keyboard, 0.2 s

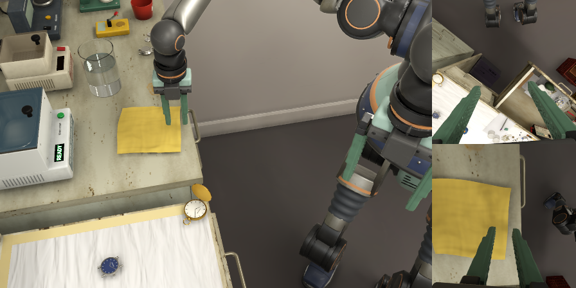R -99 714 690, 0 100 -1, 100 0 4, 28. L 225 483 334, 0 100 0, 84 0 -55, 80. Camera 751, -1 76 65, 100 1 0

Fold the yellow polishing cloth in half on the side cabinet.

R> f2
